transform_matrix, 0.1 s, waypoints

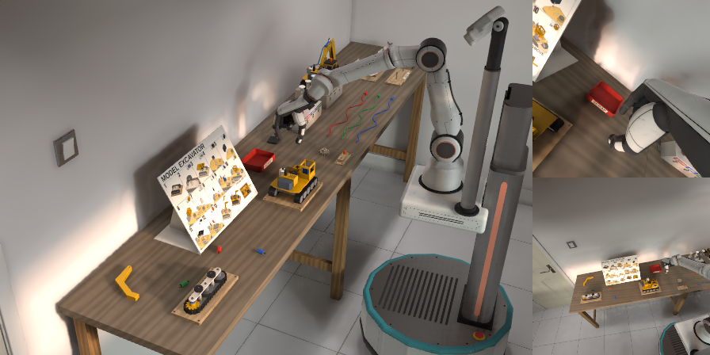R 674 58 122, -1 0 -100, 100 -2 -1, 35, tips 21 28 177, 21 106 178, 9 61 105, -14 57 94, -30 55 85. Base. Camera -134 2365 1447, 31 -79 -53, -93 -37 0
matrix: 0.018 1.000 -0.006 0.674 1.000 -0.018 0.004 0.058 0.004 -0.006 -1.000 0.122; gripper: 0.035; thumb: 0.021 0.028 0.177; index: 0.021 0.106 0.178; middle: 0.009 0.061 0.105; ring: -0.014 0.057 0.094; little: -0.030 0.055 0.085
base: 0.000 0.000 0.000

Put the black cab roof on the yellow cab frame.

matrix: -0.009 1.000 0.003 0.723 1.000 0.009 -0.001 -0.005 -0.001 0.003 -1.000 0.107; thumb: 0.021 0.028 0.176; index: 0.021 0.105 0.178; middle: 0.008 0.062 0.104; little: -0.030 0.055 0.084
